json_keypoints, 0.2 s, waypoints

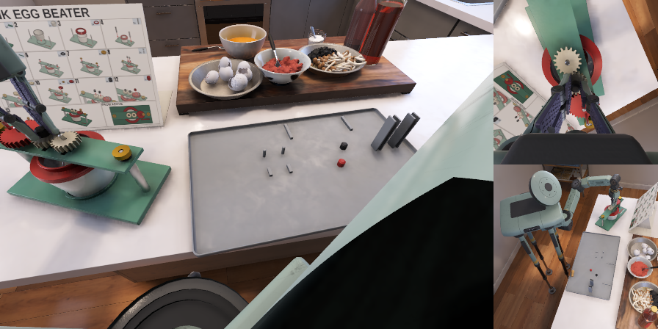R 684 47 167, -1 1 -100, -33 95 1, 15. Base. Head -40 50. Camera 215 -49 421, 49 -41 -77, -64 -76 0
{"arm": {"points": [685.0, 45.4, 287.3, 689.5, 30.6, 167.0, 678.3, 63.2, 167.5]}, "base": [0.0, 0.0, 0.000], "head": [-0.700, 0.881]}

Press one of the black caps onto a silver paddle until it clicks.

{"arm": {"points": [685.2, 45.2, 291.4, 687.6, 37.1, 171.2, 681.1, 56.0, 171.5]}}
